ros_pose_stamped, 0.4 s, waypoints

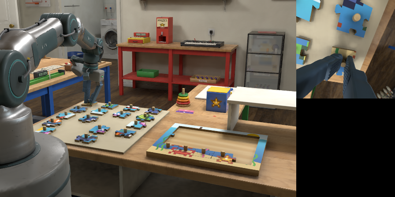R 735 333 29, -2 14 -99, -14 98 14, 9. Base. Camera -434 -660 461, 83 49 -27, 50 -86 0
pose: {position: {x: 0.7345, y: 0.3329, z: 0.0285}, orientation: {x: 0.073, y: -0.995, z: -0.071, w: 0.007}}
gripper: {position: 0.0090}
base: {forward: 0.0000, left: 0.0000, turn_left: 0.000}

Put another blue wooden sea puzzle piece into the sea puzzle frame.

pose: {position: {x: 0.7299, y: 0.3179, z: 0.0559}, orientation: {x: 0.073, y: -0.995, z: -0.071, w: 0.007}}
gripper: {position: 0.0000}
base: {forward: 0.0002, left: 0.0002, turn_left: 0.000}
